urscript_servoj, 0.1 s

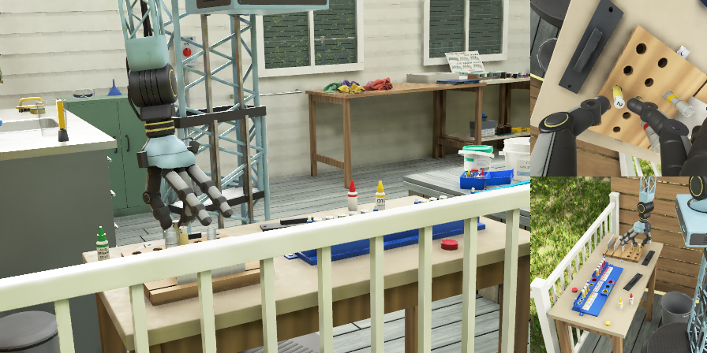R joints 66 71 4 111 -19 -4 -55, 324 -444 81, 10 2 -100, 98 14 10, 25, tips 0 -26 176, 30 124 157, 0 23 178, -30 124 157. Torso joints 880. Camera 1372 -1140 432, -72 66 -21, 68 73 -5
servoj([1.1582, 1.2457, 0.0765, 1.9455, -0.3295, -0.0759, -0.9520])
rq_move(212)
set_thumb([0.000, -0.026, 0.176])
set_index([0.030, 0.124, 0.157])
set_middle([0.000, 0.023, 0.178])
set_ring([-0.030, 0.124, 0.157])
set_torso([0.880])

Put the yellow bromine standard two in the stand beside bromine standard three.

servoj([1.1546, 1.2481, 0.0760, 1.9437, -0.3277, -0.0771, -0.9504])
rq_move(221)
set_thumb([0.000, -0.022, 0.176])
set_middle([0.000, 0.019, 0.178])
set_ring([-0.030, 0.125, 0.157])
